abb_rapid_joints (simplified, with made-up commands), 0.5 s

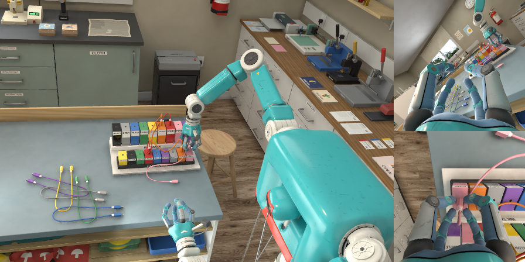R joints 0 116 -39 110 110 -47 45, 261 -582 89, -1 3 -100, 72 -69 -2, 24, tips 0 -19 123, 20 0 123, 0 18 122, -18 0 122. L joints 58 20 -81 82 -138 -31 -71, 414 -149 184, 7 -96 25, -100 -8 0, 30, tips 0 22 124, 22 0 123, 0 -22 123, -22 0 123. Torso joints 514. Base. Camera 670 744 1123, -26 -79 -56, -97 23 12
T_ROB_R: MoveAbsJ [0.4,116.4,-39.3,109.6,110.2,-47.2,45.5], v10, fine, tool0;
T_ROB_R: g_MoveTo 23.8;
T_ROB_R: Set_thumb [0.0,-18.7,122.7];
T_ROB_R: Set_index [19.6,0.0,122.7];
T_ROB_R: Set_middle [0.0,18.5,122.4];
T_ROB_R: Set_ring [-18.2,0.0,122.5];
T_ROB_L: MoveAbsJ [57.6,20.2,-81.0,82.2,-138.0,-31.4,-71.2], v10, fine, tool0;
T_ROB_L: g_MoveTo 29.9;
T_ROB_L: Set_thumb [0.0,21.7,123.5];
T_ROB_L: Set_index [21.6,0.0,122.8];
T_ROB_L: Set_middle [0.0,-21.6,123.3];
T_ROB_L: Set_ring [-21.8,0.0,123.3];
Set_torso [514.3];
Set_base [0.0,0.0,0.0];

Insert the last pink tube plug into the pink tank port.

T_ROB_R: MoveAbsJ [4.7,129.5,-40.3,115.0,117.2,-48.1,44.5], v150, fine, tool0;
T_ROB_R: g_MoveTo 37.7;
T_ROB_R: Set_thumb [0.0,-25.8,123.4];
T_ROB_R: Set_index [26.3,0.0,123.4];
T_ROB_R: Set_middle [0.0,26.0,123.3];
T_ROB_R: Set_ring [-25.8,0.0,123.4];
T_ROB_L: g_MoveTo 30.1;
T_ROB_L: Set_thumb [0.0,21.4,123.6];
T_ROB_L: Set_index [21.8,0.0,123.1];
T_ROB_L: Set_middle [0.0,-22.1,123.3];
T_ROB_L: Set_ring [-21.5,0.0,123.3];
